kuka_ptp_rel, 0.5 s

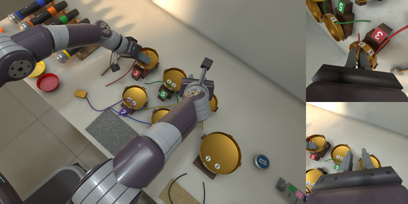R joints -2 69 -10 54 43 26 109, 785 -101 186, 70 32 -64, 56 -81 21, 30. L joints 3 74 -2 47 56 38 -24, 754 117 92, 56 -47 -68, -11 77 -63, 12. Torso joints 665. Camera 401 -199 749, 34 22 -91, 71 -69 10

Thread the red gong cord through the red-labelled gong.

R: PTP_REL {A1 0.02, A2 -0.08, A3 0.03, A4 0.11, A5 0.12, A6 -0.04, A7 -0.14}
L: PTP_REL {A1 -0.49, A2 -4.01, A3 0.90, A4 3.90, A5 -1.04, A6 -2.19, A7 0.66}
